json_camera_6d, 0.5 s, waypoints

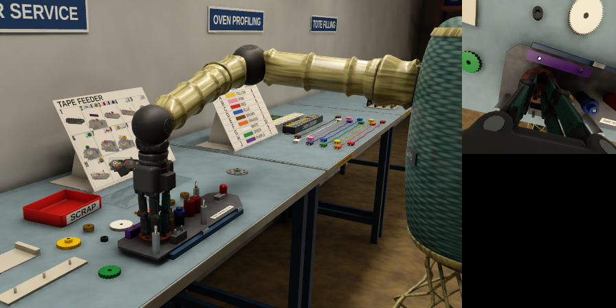R -171 161 1090, -1 97 26, 49 -22 84, 19. Base. Camera 488, 2 -97 -25
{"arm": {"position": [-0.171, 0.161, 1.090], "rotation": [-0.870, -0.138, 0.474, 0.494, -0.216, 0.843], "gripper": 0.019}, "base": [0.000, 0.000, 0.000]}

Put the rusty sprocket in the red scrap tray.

{"arm": {"position": [-0.171, 0.137, 1.083], "rotation": [-0.870, -0.140, 0.473, 0.493, -0.214, 0.843], "gripper": 0.009}, "base": [0.000, 0.000, 0.001]}
